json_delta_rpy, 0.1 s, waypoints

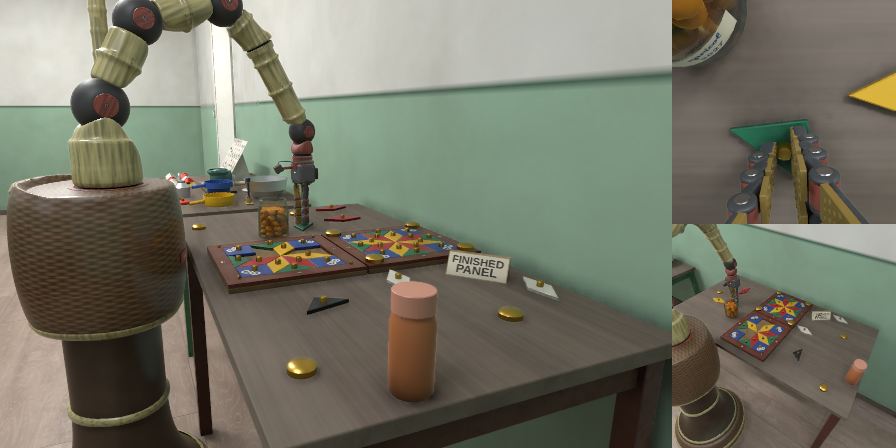R 510 310 32, 0 0 -100, -36 93 0, 12. Base. Camera 524 -1207 371, 6 97 -23, 100 -6 0

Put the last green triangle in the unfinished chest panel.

{"arm": {"position": {"x": 0.5, "y": 0.4, "z": 16.8}, "grip": 0.00}, "base": {"forward": -0.1, "left": 0.2, "turn_left": 0.0}}
